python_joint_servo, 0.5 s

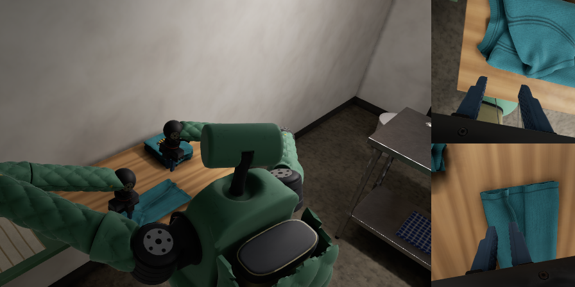R joints 66 50 -73 119 75 -95 -39, 664 -198 956, 0 0 -100, -97 -25 0, 17. L joints 103 42 -121 137 -101 68 -75, 499 118 940, 0 0 -100, 18 -98 0, 45. Torso joints 724. Camera -486 617 2153, 59 -55 -59, -60 -79 13
right.servo_j([1.149, 0.877, -1.272, 2.072, 1.315, -1.661, -0.680])
right.gripper.move(0.017)
left.servo_j([1.796, 0.729, -2.120, 2.389, -1.761, 1.179, -1.309])
left.gripper.move(0.045)
torso.move(0.724)

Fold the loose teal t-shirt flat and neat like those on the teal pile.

right.servo_j([1.180, 0.740, -1.300, 2.010, 1.323, -1.688, -0.878])
right.gripper.move(0.023)
left.servo_j([1.789, 0.736, -2.131, 2.393, -1.794, 1.181, -1.301])
